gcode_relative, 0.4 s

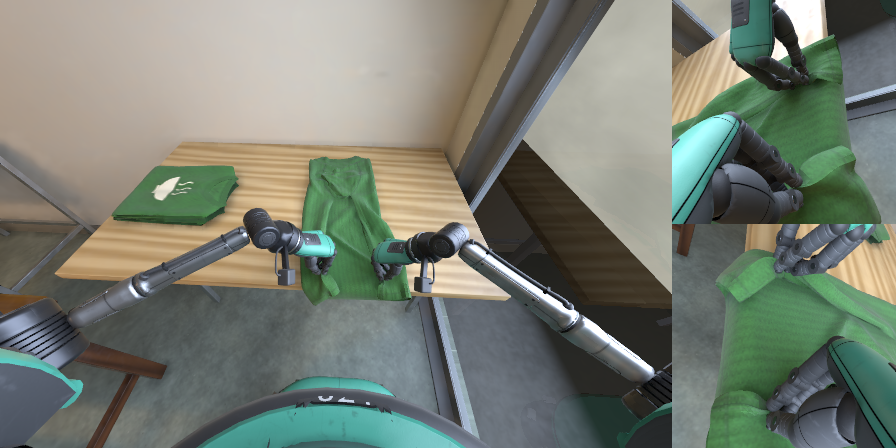R 400 -107 819, -3 -5 -100, 43 90 -6, 0, tips 15 39 125, 22 50 126, 4 51 126, -13 47 121, -27 49 109. L 393 57 852, 0 1 -100, -42 91 1, 0, tips 15 -36 125, 22 -50 126, 4 -48 126, -12 -47 122, -28 -49 109. Base. Head 3 46. Camera 106 4 1364, 65 4 -76, 5 -100 0

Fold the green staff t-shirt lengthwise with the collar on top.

T1 G91 G1 X-1.8 Y2.1 Z12.4 A0.7 B-0.7 C0.0 S0.0
T2 G91 G1 X0.0 Y0.0 Z0.0 A0.0 B0.0 C0.0 S0.2
